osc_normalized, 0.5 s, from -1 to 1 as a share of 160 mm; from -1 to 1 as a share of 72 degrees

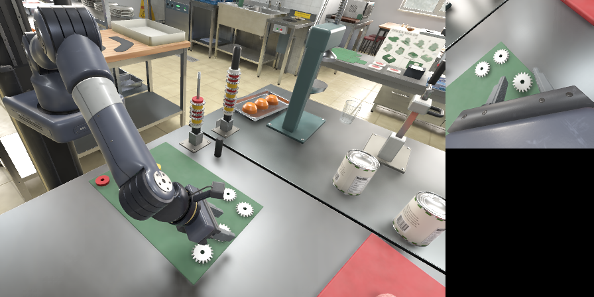R 746 -103 39, 43 55 -71, 79 -61 0, 57. Base. Camera 859 -420 512, -32 73 -61, 87 48 11

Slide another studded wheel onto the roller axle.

[-0.001, -0.005, -0.119, 0.000, 0.000, 0.000, -0.03, 0.000, 0.000, 0.000]
